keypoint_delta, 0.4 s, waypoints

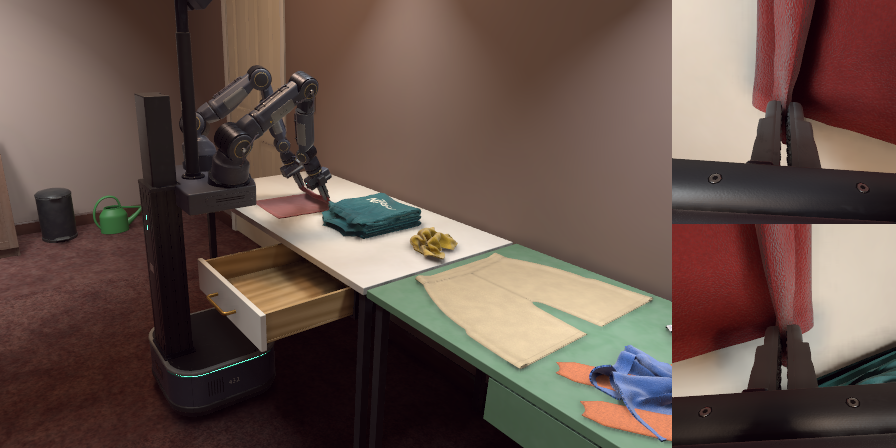R -32 650 2190, 37 90 22, 76 -43 49, 4. L -154 650 2387, 37 90 23, -77 43 -48, 4. Base. Camera 1491, 1 33 94, 100 -2 0

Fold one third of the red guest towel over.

R463525475530483523521481517 L461525475531483521522481515 B500500500
